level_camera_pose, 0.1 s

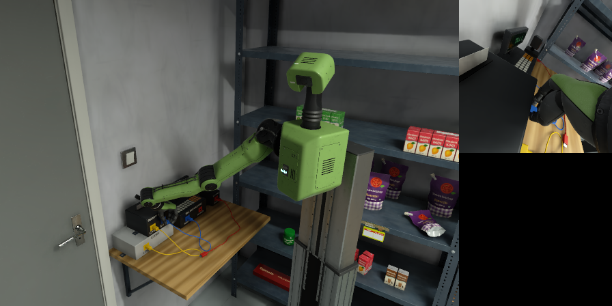R -290 927 1406, 0 100 7, 64 -6 77, 10, tips 13 35 124, 21 61 127, 4 58 126, -13 54 122. Base. Camera 1057, 0 38 93, 100 -1 0
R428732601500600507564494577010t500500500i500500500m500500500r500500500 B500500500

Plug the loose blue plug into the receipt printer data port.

R426732602499600506563496577000t504524491i499482494m501492497r501498499
